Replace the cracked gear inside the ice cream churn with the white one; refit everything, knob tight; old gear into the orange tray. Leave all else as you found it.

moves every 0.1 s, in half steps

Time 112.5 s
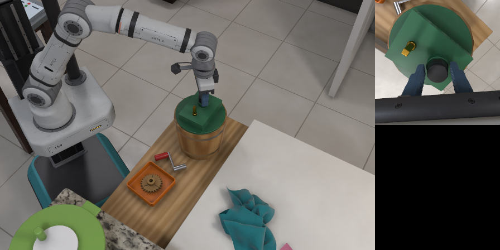C553 R512769477500600500473500596040e422695494

R500500500500378500500
R500500500500380500500
R500500500500380500500
R500500500500378500500
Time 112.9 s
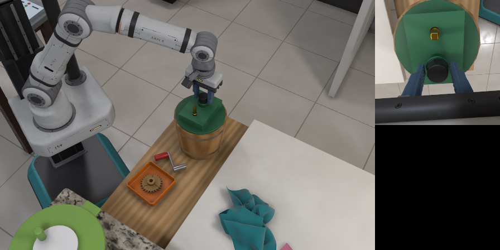C553 R512769477500600500410500544040e422695494

R500500500500378500500
R500500500500378500500
R500498500500380500500
R498498500500380500500
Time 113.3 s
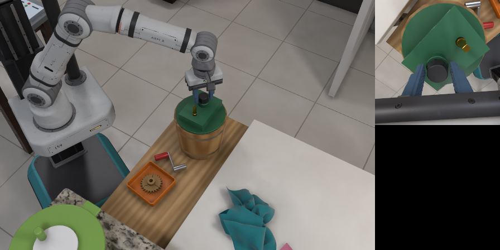C553 R512769477500600500407500462040e422695494

R498500500502382500500
R500500500502416500500
R500500500500462500500
hold
